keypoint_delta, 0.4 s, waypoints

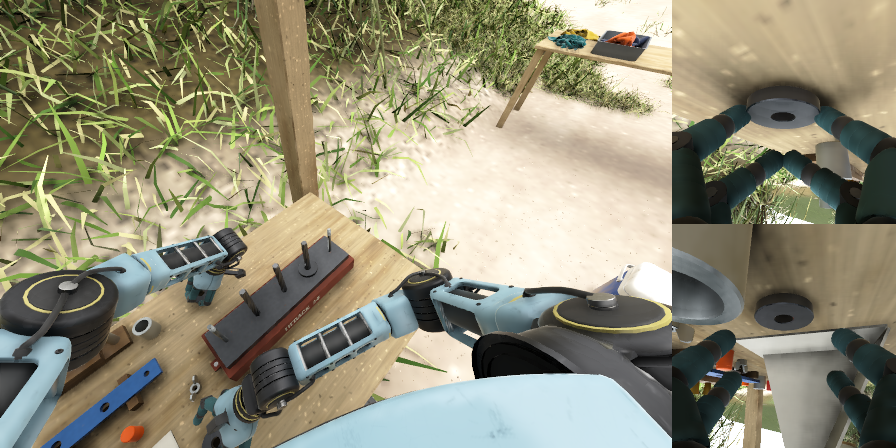R -232 621 -19, -60 71 -36, 53 1 -85, 69, tips 18 -43 131, 19 42 131, -19 43 131, -19 -43 131. L -392 649 289, -62 76 -18, 29 0 -96, 45, tips 18 29 130, 19 -31 131, -19 -7 126, -19 7 126. Base. Camera 676, 0 77 64, 100 0 0

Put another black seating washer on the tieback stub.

R501500499t500500500m500500500r500500500 L500486501497499512505500484t500493499i500512498m500492503r500508503 B500500500
